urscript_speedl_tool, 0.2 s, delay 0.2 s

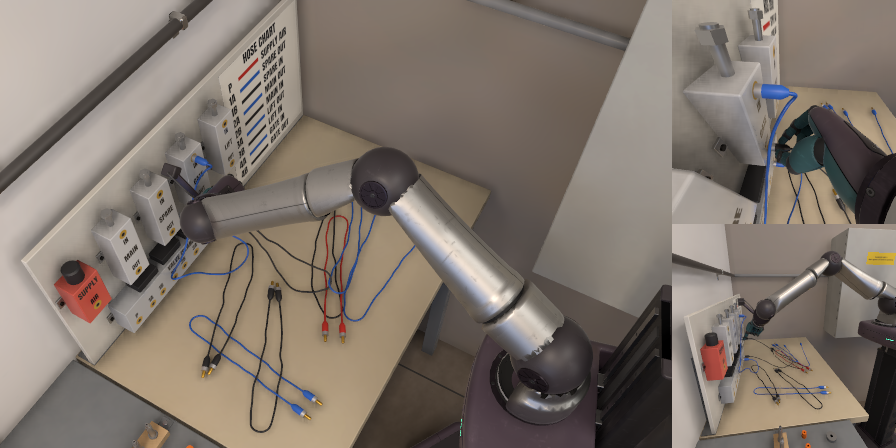R -255 1085 865, -44 81 38, 65 -1 76, 0, tips 13 37 123, 16 59 125, 6 45 63, -10 43 56, -22 42 51. Base. Camera 1280, 0 80 59, 100 0 0

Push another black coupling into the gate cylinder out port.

speedl(in_tool([-0.004, 0.004, -0.007, 0.00, 0.00, 0.00]), a=5)
rq_move(255)
set_thumb([0.003, -0.009, 0.000])
set_index([0.000, 0.000, 0.000])
set_middle([0.000, 0.000, 0.000])
set_ring([0.000, 0.000, 0.000])
set_little([0.000, 0.000, 0.000])
set_base([0.000, 0.000, 0.00])
